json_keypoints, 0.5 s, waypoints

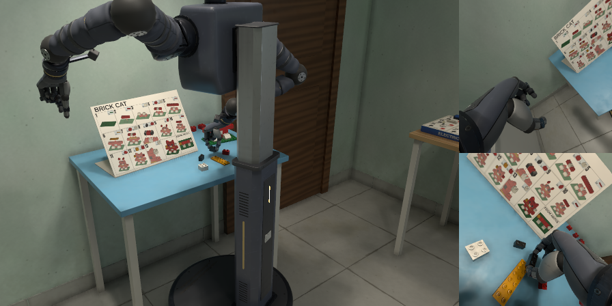R 220 -189 58, 0 0 -100, 100 2 0, 16, tips 15 24 124, 15 66 125, 6 44 65, -10 41 58, -21 41 53. L 291 449 373, 0 0 -100, -94 34 0, 31, tips 15 -15 124, 15 -78 125, 6 -43 74, -10 -40 66, -21 -40 59. Base. Camera -778 1125 722, 52 -76 -39, -82 -57 -1
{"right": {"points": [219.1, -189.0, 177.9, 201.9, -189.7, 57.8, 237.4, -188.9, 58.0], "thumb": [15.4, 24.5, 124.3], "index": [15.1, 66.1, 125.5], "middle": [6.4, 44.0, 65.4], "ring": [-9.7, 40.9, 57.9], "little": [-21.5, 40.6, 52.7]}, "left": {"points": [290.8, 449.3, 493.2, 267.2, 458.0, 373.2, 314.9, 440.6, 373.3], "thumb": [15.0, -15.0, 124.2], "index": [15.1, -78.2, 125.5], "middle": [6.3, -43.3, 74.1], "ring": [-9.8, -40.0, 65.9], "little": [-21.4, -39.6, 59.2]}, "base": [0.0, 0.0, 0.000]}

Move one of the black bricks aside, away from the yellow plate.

{"right": {"points": [248.8, -238.4, 176.7, 239.5, -241.9, 56.6, 258.8, -234.0, 56.7], "thumb": [15.4, 37.5, 121.3], "index": [16.7, 54.3, 122.5], "middle": [6.5, 45.0, 62.2], "ring": [-10.6, 42.1, 56.2], "little": [-21.6, 42.0, 50.9]}, "left": {"points": [290.7, 449.0, 493.3, 267.1, 457.8, 373.3, 314.9, 440.4, 373.4], "thumb": [15.0, -15.1, 124.2], "index": [15.2, -77.7, 125.4], "middle": [6.3, -43.3, 74.2], "ring": [-9.9, -39.9, 65.5], "little": [-21.2, -39.6, 59.3]}, "base": [-0.1, 0.0, 0.000]}
